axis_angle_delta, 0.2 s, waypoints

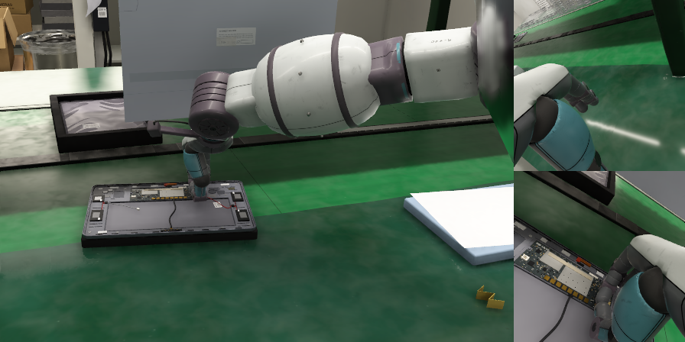R 766 -729 22, 0 0 -100, 56 -83 0, 0, tips 24 49 133, 28 65 133, 9 55 86. L 780 -118 250, 0 0 -100, -100 0 0, 119, tips 22 14 152, 30 -130 154, 6 -130 154. Camera 272 118 534, 36 -83 -42, -91 -42 5

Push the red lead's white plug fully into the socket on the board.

right position: -0.5 -0.4 -1.2; rotation: 0.18 0.98 -0.07 0.7; gripper: 0.0; thumb: 0.0 0.2 -0.1; index: 0.0 0.1 0.1; middle: 0.0 0.0 0.0
left position: 0.1 -0.1 -0.1; rotation: 0.67 0.72 -0.15 0.1
